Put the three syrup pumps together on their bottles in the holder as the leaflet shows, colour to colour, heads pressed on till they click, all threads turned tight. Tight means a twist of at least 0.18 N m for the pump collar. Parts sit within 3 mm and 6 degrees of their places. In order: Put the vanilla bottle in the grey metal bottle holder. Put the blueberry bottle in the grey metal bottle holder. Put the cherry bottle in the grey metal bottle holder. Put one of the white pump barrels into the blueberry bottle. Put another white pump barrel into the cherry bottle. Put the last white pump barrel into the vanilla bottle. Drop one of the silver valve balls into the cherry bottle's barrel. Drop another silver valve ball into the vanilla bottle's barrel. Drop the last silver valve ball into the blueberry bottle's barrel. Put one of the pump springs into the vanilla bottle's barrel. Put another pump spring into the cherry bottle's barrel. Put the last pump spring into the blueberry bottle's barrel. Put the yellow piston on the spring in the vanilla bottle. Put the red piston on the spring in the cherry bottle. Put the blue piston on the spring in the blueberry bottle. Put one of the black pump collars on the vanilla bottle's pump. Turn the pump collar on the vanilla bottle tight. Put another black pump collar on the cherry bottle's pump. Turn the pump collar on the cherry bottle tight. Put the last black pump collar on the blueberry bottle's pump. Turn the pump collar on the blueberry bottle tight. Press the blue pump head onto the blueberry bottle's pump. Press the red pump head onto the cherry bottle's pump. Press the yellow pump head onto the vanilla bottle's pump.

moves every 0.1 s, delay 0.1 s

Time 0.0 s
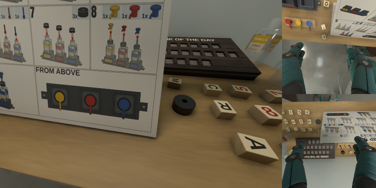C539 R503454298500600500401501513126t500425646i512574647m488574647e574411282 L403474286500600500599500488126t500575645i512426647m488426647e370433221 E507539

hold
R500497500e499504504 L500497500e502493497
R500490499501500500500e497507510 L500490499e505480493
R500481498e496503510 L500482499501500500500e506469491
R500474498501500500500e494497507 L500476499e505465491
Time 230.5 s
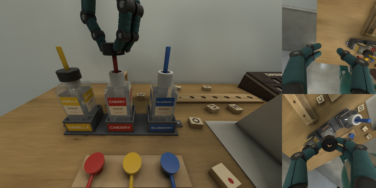C530 R490506300503600498585496447033t500475645i512525647m488525646e562440296 L410494312500600501600500508040t500529645i512472647m488472646e372444249 E500530

R500509500
R500512500499500499500
R500515500
R500515500
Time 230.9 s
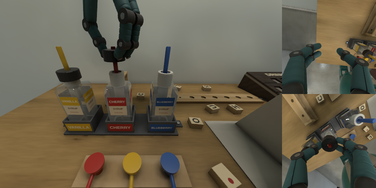C530 R490510300504600497585495447033t500475645i512525647m488525646e561442297 L410494312500600501600500508040t500529645i512472647m488472646e372444249 E500530

R501509500
R500504499
hold
hold
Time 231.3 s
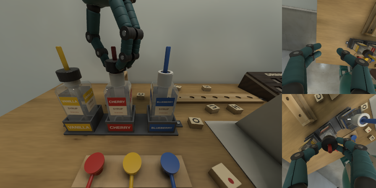C530 R490514300504600497585495447033t500475645i512525647m488525646e561445298 L410493312500600501600500508040t500529645i512472647m488472646e372444249 E500530

hold
R501499502495500503500
R502499504491500505500
R503501504492500505500e511507501
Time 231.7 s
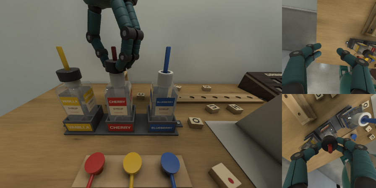C530 R490514300501600492585495447033t500475645i512525647m488525646e562446298 L410494312500600501600500508040t500529645i512472647m488472646e372444249 E500530

R502502502495500504500
R500502500497500502500
hold
hold
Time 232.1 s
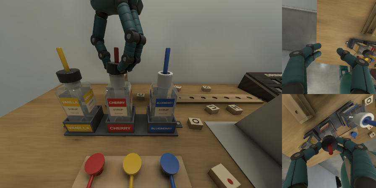C530 R490515300497599485585495448033t500475645i512525647m488525646e566449298 L410494312500600501600500508040t500529645i512472647m488472646e372444248 E500530

R499500499
R499501498
R499501498
R499501499502500499500
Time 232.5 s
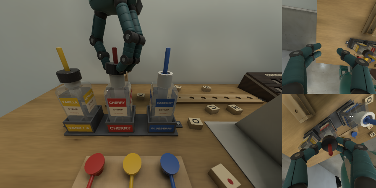C530 R490515300497599485585495448033t500475645i512525647m488525646e566450298 L410494312500600501600500508040t500529645i512472647m488472646e372444248 E500530

R499502499505500497500
R499503499507500495500
R499503499509500494500
hold
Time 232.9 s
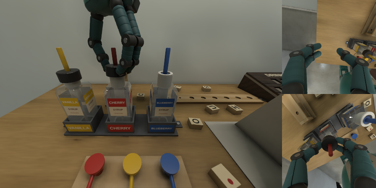C530 R490516300502600493585495447033t500475645i512525647m488525646e563448298 L410494312500600501600500508040t500529645i512472647m488472646e372444248 E500530

R500500499502500499500t500518495
R501500500
hold
hold
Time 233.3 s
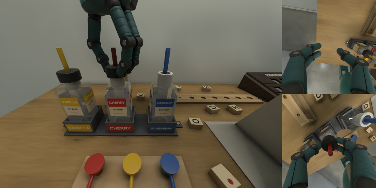C530 R490517300504600497585495447033t500474645i512525647m488524646e561446298 L410494312500600501600500508040t500529645i512472647m488472646e372444248 E500530

R500502500
R500504500
hold
R500501500500502500500
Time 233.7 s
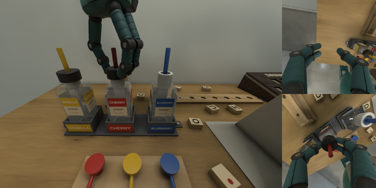C530 R490518300504600497585495447033t500474646i512525647m488524646e561447298 L410494312500600501600500508040t500529645i512472647m488472646e372444248 E500530

R500501500500511500500
R500501500500522500500e500495499
R501501500499536500500
R501501501499547500500t500521492i500482494m500484495
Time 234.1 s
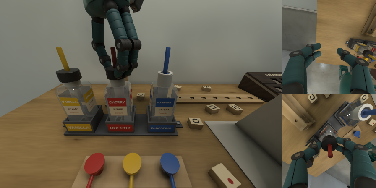C530 R490517300503600496570495429033t500474646i512525647m488525646e561445298 L410494312500600501600500508040t500529645i512472647m488472646e372444249 E500530

R501501501499552500500e503493498
R501501500499554499500
R501500500500555500500e504490497
R501500499499554500500
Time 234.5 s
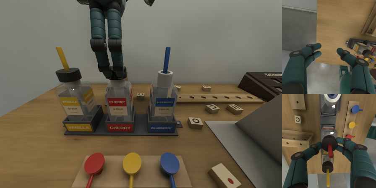C530 R490518300500600495498495400033t500475645i512525647m488525646e563443297 L410494312500600501600500508040t500529645i512472647m488472646e372444249 E500530

R501500499499554500500e502488496
R500501499499555500500
R500501499499555500500e500485495
R500500499499555500500
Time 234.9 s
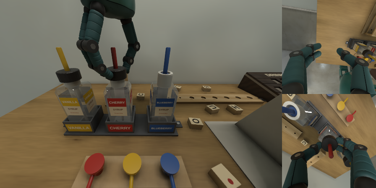C530 R490518300496600497425495434033t500475645i512525647m488525646e564438295 L410494312500600501600500508040t500529645i512472647m488472646e372444248 E500530

R500500498499555500500
R500501498499554500500e495486494
R500501499500555501500
R499501499500555501500e491484492
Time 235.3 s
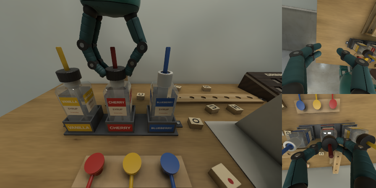C530 R491518299496600501401496511033t500475645i512525647m488525646e562431293 L410494312500600501600500508040t500529645i512472647m488472646e372444248 E500530

R499501499499554500500
R499501500499554500500e487484491
R499501500500555500500
R499501499500555500500
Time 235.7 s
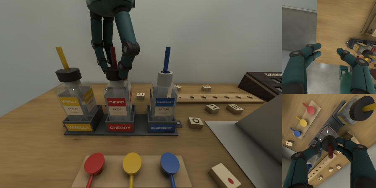C530 R490518299498600504441496581033t500475645i512525647m488525646e558424289 L410494312500600501600500508040t500529645i512472647m488472646e372444248 E500530

R499501500500555500500e484486489
R498501500500555500500
R498501500500554500500e482487488
R499501501500554500500
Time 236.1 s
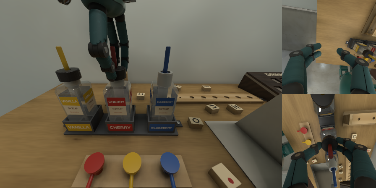C530 R490518299502600504520495598033t500475645i512525647m488525646e551418284 L410494312500600501600500508040t500529645i512472647m488472646e372444249 E500530

R499501501500554500500e490496495
R499501501500551500500
R500501501500541500500
R500501500500529500500
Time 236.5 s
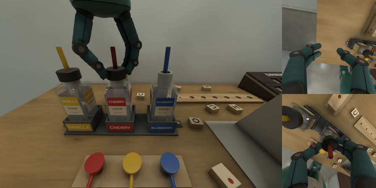C530 R490518299504600502583495556033t500475645i512525647m488525646e545415281 L410494312500600501600500508040t500529645i512472647m488472646e372444249 E500530

R500501500500516499500
hold
hold
Rt500515495i500486496m500488496
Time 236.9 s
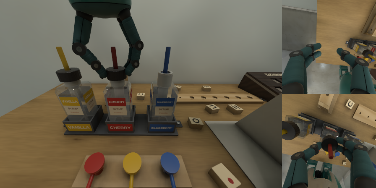C530 R490518299505600501593495537034t500474645i512526647m488525646e543414280 L410494312500600501600500508040t500529645i512472647m488472646e372444249 E500530

Rt500505499i500495499m500496499
Rt500499500i500501500m500501500
Rt500498500i500502500m500502500
Rt500497500i500503500m500503500
Rt500496500i500504500m500504500
Rt500492500i500507500m500508500
Rt500494500m500506500
Ri500504500
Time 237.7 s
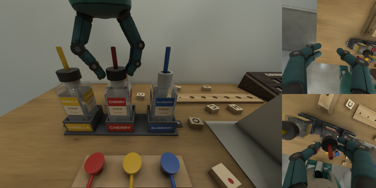C530 R490518299505600501592495538044t500469645i512531647m488530646e543414280 L410494312500600501600500508040t500529645i512472647m488472646e372444249 E500530

Ri500501500
R500500500500498501500
R500500500500489501500
R500500499500478500500
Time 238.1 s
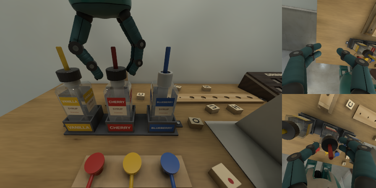C530 R490518299505600501592495539051t500465645i512534647m488534646e544414280 L410494312500600501600500508040t500529645i512472647m488472646e372444249 E500530

R501501499501464500500e508505506
R501500500501453500500
R500499500500448500500e515510510
R501500499500446500500
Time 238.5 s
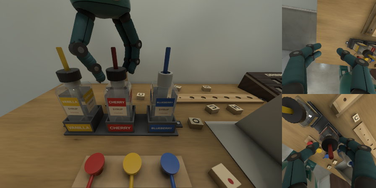C530 R490518299503600504561495579052t500465645i512534647m488534646e548416283 L410494312500600501600500508040t500529645i512472647m488472646e372444248 E500530

R501500500500445500500e516513511
R501500500500446500500
R501500500500446500500e515514510
R501500500500445500500
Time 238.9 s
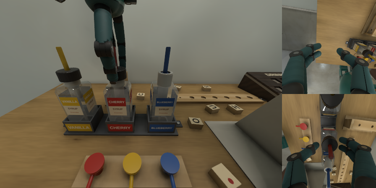C530 R490518299499600505483495598052t500465645i512534647m488534646e555422288 L410494312500600501600500508040t500529645i512472647m488472646e372444248 E500530

R500500501501445500500e512514508
R501501501501446500500
R500500501500446500500e509514507
R500499501500445500500
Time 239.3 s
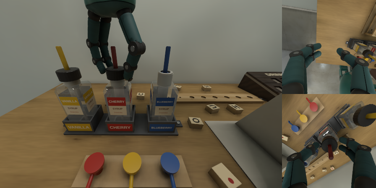C530 R490518299496600503416495554052t500465645i512534647m488534646e561428292 L410494312500600501600500508040t500529645i512472647m488472646e372444249 E500530

R500500501500445500500
R500501501500446500500e505515506
R500500501501446500500
R500500501501445500500e501514505
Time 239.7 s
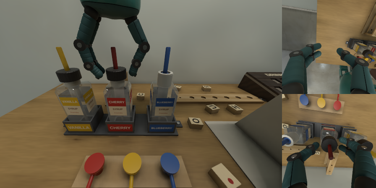C530 R490518300495600499404495474052t500465645i512534647m488534646e564435294 L410494312500600501600500508040t500529645i512472647m488472646e372444249 E500530

R499500501500445500500
R499500500500445500500e497512504
R499500500501445500500
R499500500501446500500e496507502
